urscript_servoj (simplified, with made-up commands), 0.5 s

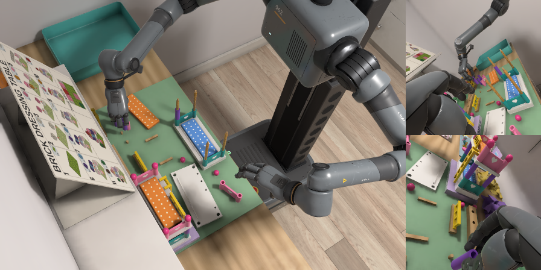R joints 44 42 -43 79 82 -60 -40, 642 -150 123, 0 0 -100, 39 92 0, 9, tips 17 33 124, 25 58 125, 6 58 124, -13 40 59. L joints -26 60 26 126 115 -69 -57, 396 308 247, 13 -32 -94, -36 87 -35, 96, tips 17 13 122, 29 -106 123, 6 -107 125, -18 -107 121. Torso joints 708. Base. Camera 860 647 1415, -29 -41 -86, -87 49 6
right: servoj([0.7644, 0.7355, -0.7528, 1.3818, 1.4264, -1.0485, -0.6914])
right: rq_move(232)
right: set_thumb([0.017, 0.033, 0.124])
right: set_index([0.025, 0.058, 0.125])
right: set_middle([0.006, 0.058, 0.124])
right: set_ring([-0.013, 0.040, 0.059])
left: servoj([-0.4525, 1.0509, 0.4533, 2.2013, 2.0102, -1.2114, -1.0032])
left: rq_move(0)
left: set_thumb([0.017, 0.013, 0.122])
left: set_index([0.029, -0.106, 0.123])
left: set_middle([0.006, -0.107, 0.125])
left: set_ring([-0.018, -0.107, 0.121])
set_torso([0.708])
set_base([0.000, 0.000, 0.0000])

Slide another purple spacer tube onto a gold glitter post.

right: servoj([0.7909, 0.7677, -0.7556, 1.6753, 1.4562, -1.1821, -0.6205])
right: rq_move(255)
right: set_thumb([0.018, 0.043, 0.120])
right: set_index([0.025, 0.053, 0.123])
right: set_middle([0.006, 0.053, 0.122])
right: set_ring([-0.013, 0.042, 0.057])
left: servoj([-0.4529, 1.0510, 0.4542, 2.2018, 2.0103, -1.2115, -1.0031])
set_base([0.000, 0.000, 0.0001])
